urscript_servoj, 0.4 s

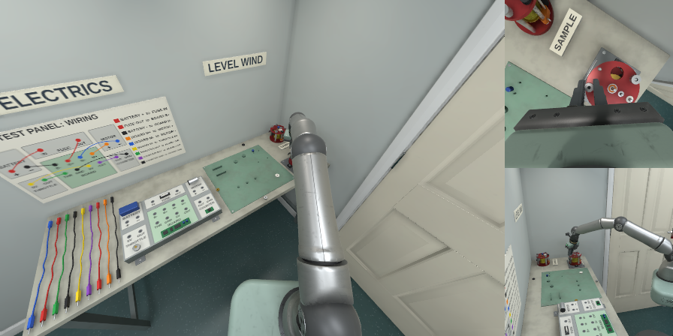R joints -3 60 -13 53 8 49 13, 803 -55 103, 31 -11 -94, -32 -95 0, 15. Torso joints 529. Head 2 45. Camera 13 153 719, 70 3 -71, 4 -100 0
servoj([-0.0553, 1.0503, -0.2317, 0.9201, 0.1316, 0.8601, 0.2277])
rq_move(219)
set_torso([0.529])
set_head([0.0386, 0.7921])

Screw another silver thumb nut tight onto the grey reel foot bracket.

servoj([-0.1470, 1.2415, -0.4881, 0.5786, 0.1625, 1.1958, 1.0548])
rq_move(254)
